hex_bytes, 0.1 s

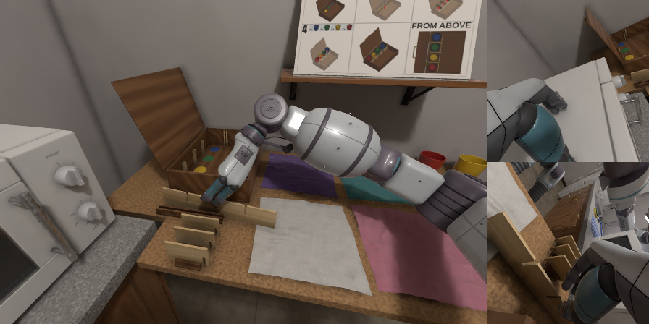R -75 346 406, -56 81 18, -30 1 -95, 22, tips 21 37 153, 30 79 155, 6 80 154. L -487 116 153, 0 100 0, 20 0 -98, 119, tips 21 14 152, 30 -130 154, 6 -130 154. Base. Head -12 31. Camera 1329, 0 52 85, 100 0 0

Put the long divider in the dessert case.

81380181B800800800CFB800800800800800800800800800800800800800800800000800800800800800800800800800800800800800800
